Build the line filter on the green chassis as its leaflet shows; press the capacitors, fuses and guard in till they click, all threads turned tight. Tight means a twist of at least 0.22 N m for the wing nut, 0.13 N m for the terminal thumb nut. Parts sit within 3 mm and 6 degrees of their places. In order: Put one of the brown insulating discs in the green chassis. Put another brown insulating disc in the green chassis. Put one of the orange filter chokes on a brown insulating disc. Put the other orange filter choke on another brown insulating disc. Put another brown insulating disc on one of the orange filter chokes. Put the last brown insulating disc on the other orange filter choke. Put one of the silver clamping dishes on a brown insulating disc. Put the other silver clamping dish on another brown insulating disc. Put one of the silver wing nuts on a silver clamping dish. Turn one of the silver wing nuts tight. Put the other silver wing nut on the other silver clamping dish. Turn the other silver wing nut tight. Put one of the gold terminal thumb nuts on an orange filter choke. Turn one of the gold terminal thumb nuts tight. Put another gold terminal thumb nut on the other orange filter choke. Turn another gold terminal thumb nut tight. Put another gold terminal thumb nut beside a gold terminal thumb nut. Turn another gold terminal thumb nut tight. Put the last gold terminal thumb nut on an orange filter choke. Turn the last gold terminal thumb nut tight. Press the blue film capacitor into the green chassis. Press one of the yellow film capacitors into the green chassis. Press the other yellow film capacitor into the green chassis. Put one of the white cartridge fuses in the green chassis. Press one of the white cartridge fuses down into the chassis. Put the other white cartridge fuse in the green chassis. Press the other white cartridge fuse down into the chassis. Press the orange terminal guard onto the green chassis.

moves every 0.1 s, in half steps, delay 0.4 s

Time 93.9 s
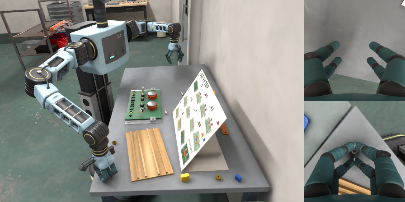C532 R449675394499600500429500571000t519494631i519508632m481505630r481495630e392587433 L537642610500600500405500470056t518536631i519464631m481464631r481535631e487594667

R500472504501494498500
R504446514501484498500
R516428544500452500500
R529432577500418500500t499509496i500485493m500491495r500509495
R539452604500390500500t499510496i500483492m500489495r500511495
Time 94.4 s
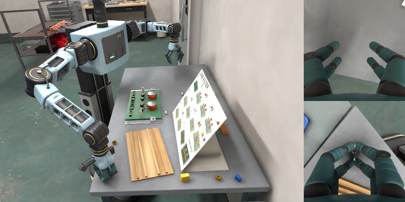C532 R449674394500600500429500570000t519494631i519508632m481505630r481495630e392587433 L537642610500600500405500470056t518536631i519464631m481464631r481535631e487594667

R543472613500376500500t500511495i500482491m500488494r500512494
R545488617502370501500t500511495
R544496619502370501500
R544496619503370499500
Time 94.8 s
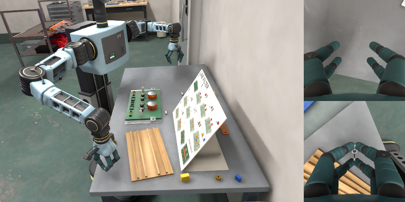C532 R453663404500600500407500538000t519494631i519508632m481505630r481495630e387585434 L537642610500600500405500470056t518536631i519464631m481464631r481535631e487594667

R544496619503370499500e532496489
R544496619503370499500e543492486
R544496619502370501500
R544496619502370501500
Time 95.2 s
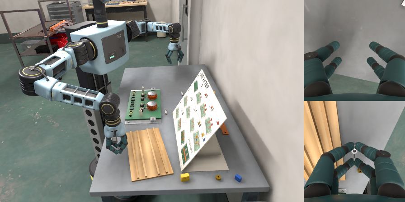C532 R461662424500600499407499464000t519494631i519508631m481504630r481495630e388585434 L537642610500600500405500470056t518536631i519464631m481464631r481535631e487594667

R542496618502370501500
R542496618503370499500e579494491 Le499500502
R542496618503370499500e589492494
R543496616503372499500e598490499
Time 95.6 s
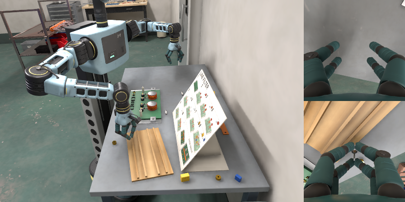C532 R469661443499600499458499409000t519494631i519508631m481504630r481495630e397584432 L537642610500600500405500470056t518536631i519464631m481464631r481535631e487593667

R543496616503372499500e603492507
R543496616503372499500e610496514
R543496616503372499500e613494525
R542496618503372499500
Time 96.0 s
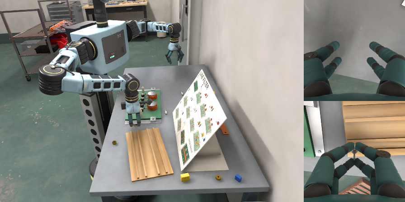C532 R477660463499600499534500406000t519494631i519508631m481505630r481495630e412583430 L537642610500600500405500470056t518536631i519464631m481464631r481535631e487593667

R542496618503372499500
R543496616501372498500
R543496613501372498500
R539496607503382499500
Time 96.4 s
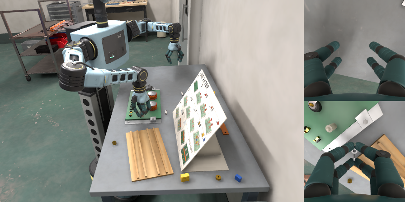C532 R485660483499600499589500455000t519494631i519508631m481504630r481495630e431582434 L537642610500600500405500470056t518536631i519464631m481464631r481535631e487593667

R535496595503394499500
R525496572503420499500
R516498549501446498500
R506498525501472498500
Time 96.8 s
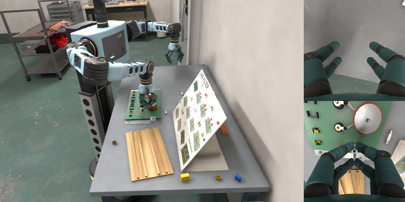C532 R492659503499600499596501528000t519494631i519508631m481504630r481495630e450582443 L537642611500600500405500470056t518536631i519464631m481464631r481535631e487593667

Rt499508496i500487493m500493496r500507496
hold
hold
Rt500508497
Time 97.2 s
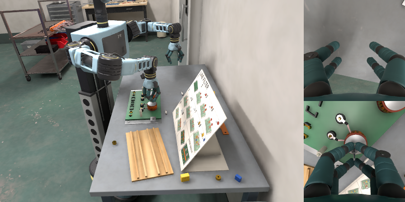C532 R496659513500600499578501562000t519494631i519508631m481505630r481495630e458583450 L537642611500600500405500470056t518536631i519464631m481464631r481535631e486593667

hold
hold
hold
R495498497
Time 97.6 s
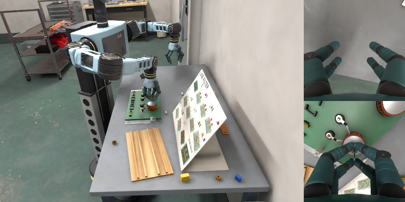C532 R496659513500600500577500563000t519494631i519508631m481505629r481495629e458583450 L537642611500600500405500470056t518536631i519464631m481464631r481535631e486593667

hold
hold
hold
R499504497
R499506497
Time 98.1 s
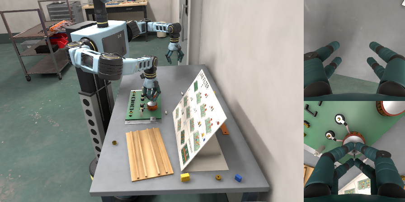C532 R496659513500600500577500563000t519494631i519508631m481505629r481495629e458583450 L537642611500600500405500470056t518536631i519464631m481464631r481535631e486593668

R499508497e500500500
R498508499e502498501
R498508499e503500502
R497508498e502502501
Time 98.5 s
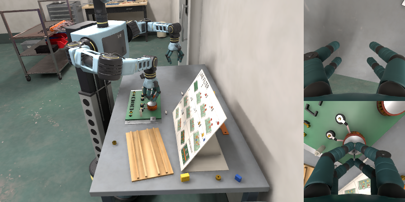C532 R496659513500600500578500563000t519494631i519508631m481505629r481495629e458583450 L537642611500600500405500470056t518536631i519464631m481464631r481535631e486593668

R497506498
hold
R498502499
hold
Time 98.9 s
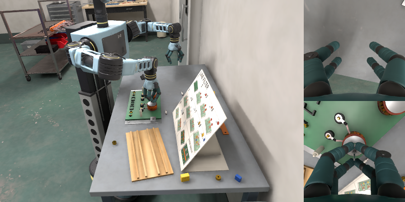C532 R496661512500600500577500563000t519494631i519508631m481505629r481495629e458583450 L537642611500600500405500470056t518536631i519464631m481464631r481535631e486593667

hold
Rt500506497i500489495m500494497r500506497
Rt500502499i500496499m500498499r500502499
R498500499t500499500i500501500m500501500r500499500
Rt500497500i500503500m500503500r500497500
Rt500496500i500505500m500505500r500495500
hold
Rt500496500i500501500m500502501r500498501
Rm500502501r500498501
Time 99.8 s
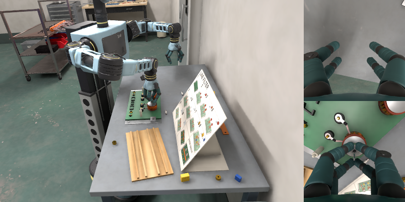C532 R496661512500600500577500563001t519492632i519509631m481505629r481494629e458583450 L537642611500600500405500470056t518536631i519464631m481464631r481535631e487593667

R496498500498500496500t500494500i500504500m500507502r500493502
R494494503481500484500t500487500i500512500m500515501r500486501
R490490508463500469500i500512500r500487501
R487486513448500458500
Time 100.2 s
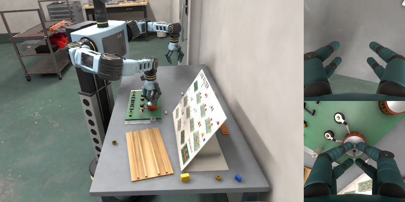C532 R496661512500600500577500563009t519487631i519513631m481510630r481490630e458583450 L537642611500600500405500470056t518536631i519464631m481464631r481535631e486593668

R488488516446500454500
R497490521459500467500r500498500
R508496526
R519498530
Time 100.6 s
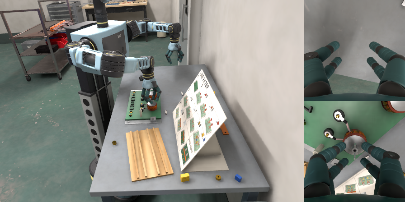C532 R496660513514598483577500563032t519475632i519524631m481523631r481477631e463580455 L537642610500600500405500470056t518536631i519464631m481464631r481535631e486593668

R529500529
R547498518
R556498503t499502499
R518498497
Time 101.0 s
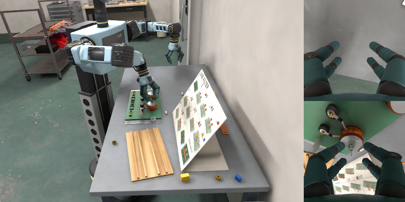C532 R497659517527590466578500563034t519474631i519525631m481525631r481475631e470578467 L537642611500600500405500470056t518536631i519464631m481464631r481535631e487593667

R466500491t499504499
R434500475
R436500455t500501500
R473500443t500499500
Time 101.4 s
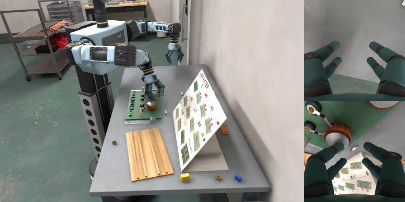C532 R504659519527590466578501563036t519473631i519525631m481525631r481475631e472579470 L537642611500600500405500470056t518536631i519464631m481464631r481535631e487593667

R508500440
R512500433
R491500432
R454500452
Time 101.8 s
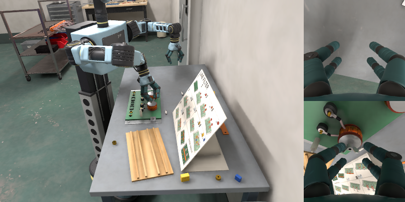C532 R495659513528590466577500563033t518476631i519525631m481525631r481475631e468577463 L537642611500600500405500470056t518536631i519464631m481464631r481535631e487593667

R438500480
R475500499i500496499
R528500507i500493499
R560500524i500491498
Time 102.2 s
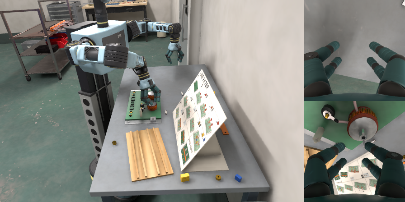C532 R495659503527590467577500563038t518475631i519529632m481525631r481475631e462575455 L538642611500600500405500470056t518536631i519464631m481464631r481535631e487593668

R561498543i500496499
R522498557i500499500
R485498561i500502500
R479500567
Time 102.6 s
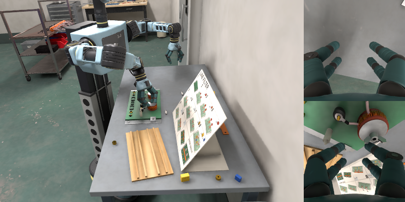C532 R496659503527590466578501563034t518475631i519525631m481525631r481475631e463575457 L537642611500600500405500470056t518536631i519464631m481464631r481535631e486593667

R503500567
R540500547
R556498519t501502500
R519498499t501504500e499508497
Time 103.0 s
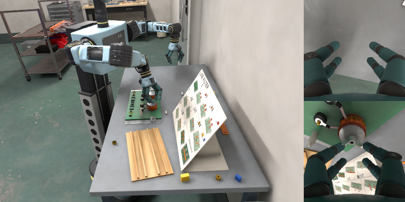C532 R498659513527590466578501563035t518474631i519525631m481525631r481475631e469577465 L537642611500600500405500470056t518536631i519464631m481464631r481535631e486593667

R466500491t501506500
R435500473t500505500
R436500455t499501500
R474498441t499499500
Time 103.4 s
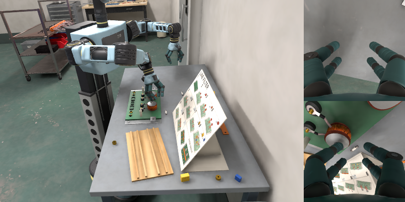C532 R504659519527590466578501563037t519472631i519525631m481525631r481475631e472578470 L537642611500600500405500470056t518536631i519464631m481464631r481535631e487593667

R509500438
R512500433t500499500
R489500431
R456500453i500499501
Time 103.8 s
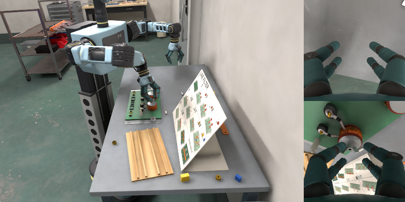C532 R495659513528590466577500563033t519476631i519525631m481525631r481475631e468577463 L537642611500600500405500470056t518536631i519464631m481464631r481535631e487594667

R439500481i500497501
R475500499i500495500
R529500506i500492499
R561500522i500491499
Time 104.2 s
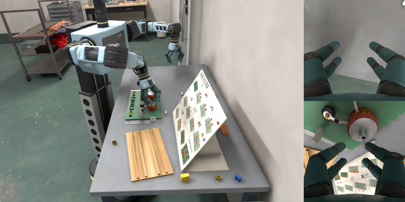C532 R495659503527590467577500563037t518475631i519529631m481525631r481475631e462575455 L538642611500600500405500470056t518536631i519464631m481464631r481535631e487593668

R561500543i500496499
R520500556i500500499
R484500563i500502500
R481498568
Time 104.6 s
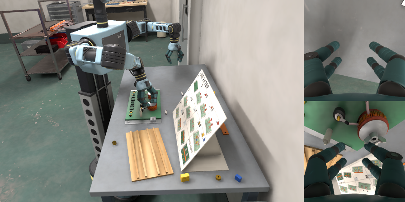C532 R496660503527590466578500563033t518475631i519524631m481525631r481475631e463575457 L537642611500600500405500470056t518536631i519464631m481464631r481535631e486594667

R503498569
R540498547
R556500519
R519500499t500503499
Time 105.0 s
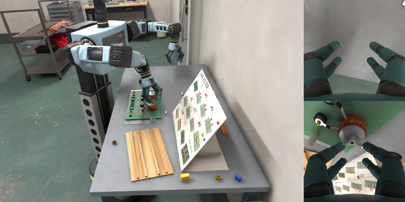C532 R498660513527590466578501563034t518474632i519524631m481525631r481475631e469577465 L537642610500600500405500470056t518536631i519464631m481464631r481535631e487594667

R469500493t500505499
R450498494t500504499
R464498498t500501500
Rt500499500
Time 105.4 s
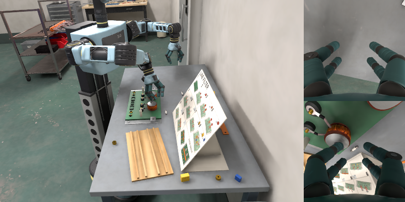C532 R504660519527590466578501563036t519473632i519525631m481525631r481475631e472579470 L537642611500600500405500470056t518536631i519464631m481464631r481535631e487593667

hold
hold
R479500476
R466500455
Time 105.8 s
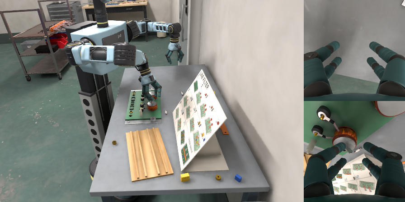C532 R498660519527590466577500563033t519476631i519525631m481525631r481475631e471578469 L537642611500600500405500470056t518536631i519464631m481464631r481535631e487593668

R483500439
R511500437
R513500434e467494453
R491500432
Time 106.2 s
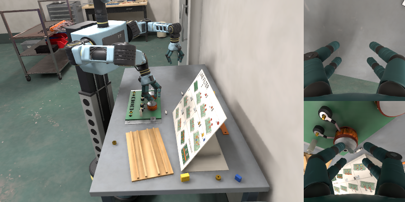C532 R496660516527590466577500563034t519475631i519525631m481525631r481475631e470577466 L538642611500600500405500470056t518536631i519464631m481464631r481535631e487593667

R454500452
R439500481
R475500499i500495499
R528500507i500493499
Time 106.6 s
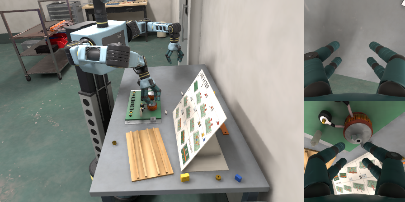C532 R497660505527590466577500563036t519475631i519527631m481525631r481475631e464576457 L537642611500600500405500470056t518536631i519464631m481464631r481535631e487593667

R560500524i500491498
R561498543i500496499
R522498557i500499500
R485498561i500502501
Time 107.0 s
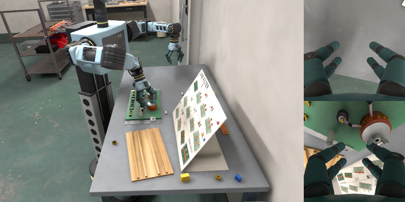C532 R493660503527590466578500563036t519475631i519527631m481525631r481475631e462575455 L537642610500600500405500470056t518536631i519464631m481464631r481535631e486593668

R482498566
R504500568i500501500
R540500547
R553500520t500502500
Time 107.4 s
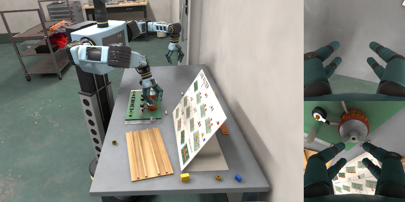C532 R499660511527590466578501563034t519474631i519524631m481525631r481475631e468577463 L538642611500600500405500470056t518536631i519464631m481464631r481535631e487593667

R519498499t500504500
R466498491t500505499
R435500473t500505499
R434500454t500501500
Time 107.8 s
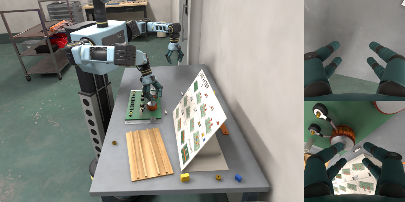C532 R503660519527590466578501563037t519471632i519525631m481525631r481475631e472579470 L537642611500600500405500470056t518536631i519464631m481464631r481535631e487593667

R473500443t500499500
R509500438
R513500434e467494453
R491500432
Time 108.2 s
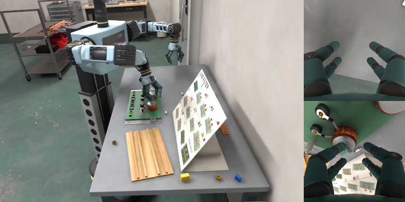C532 R497660516528590466577500563032t519477631i519525631m481525631r481475631e470577466 L537642611500600500405500470056t518536631i519464631m481464631r481535631e487593667

R454500452
R438500480i500498500
R476500497i500496500
R529500506i500493499
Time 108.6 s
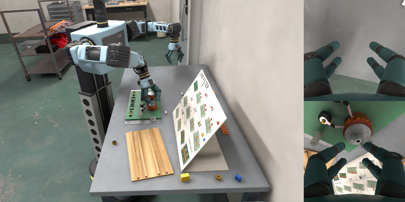C532 R497660505527590466577500563035t519475631i519527631m481525631r481475631e464576458 L538642611500600500405500470056t518536631i519464631m481464631r481535631e487593668

R560500524i500492499
R560498544i500497499
R519500558
R485498561i500501500
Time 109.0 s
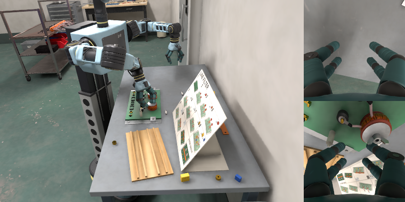C532 R493660503527590466578500563036t519475631i519527631m481525631r481475631e462575455 L537642611500600500405500470056t518536631i519464631m481464631r481535631e486593668

R480498565
R504498568
R540500547t500501500
R556500519
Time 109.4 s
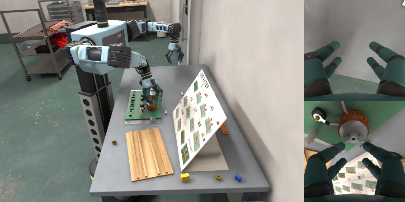C532 R499660511527590466578501563033t519474631i519524631m481525631r481475631e468577463 L538642611500600500405500470056t518536631i519464631m481464631r481535631e486593667

R521498500t500504500
R468500491t500507499
R439500473t499510499
R437500454t500505499
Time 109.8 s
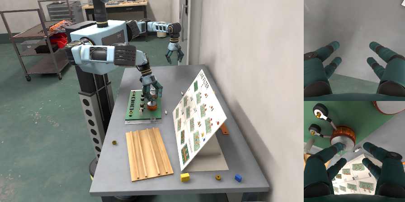C532 R503660519526590466578501563039t519470632i519525631m481525631r481475631e472579470 L537642611500600500405500470056t518536631i519464631m481464631r481535631e486593667

R474498441t500499500
R509500438
R515500439e468494451
R501500443
